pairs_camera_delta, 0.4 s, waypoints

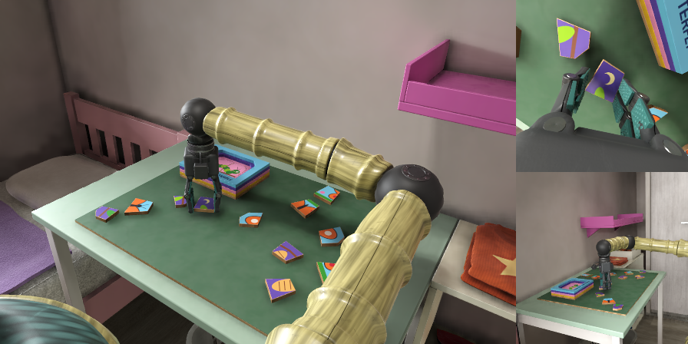R -138 76 1040, -2 88 48, 100 -3 9, 51. Camera 619, 2 -87 -49

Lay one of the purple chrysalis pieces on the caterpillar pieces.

position x=+11 y=-67 z=-3 rotation rx=-0.1 ry=-25.6 rz=-16.4 grip=-4
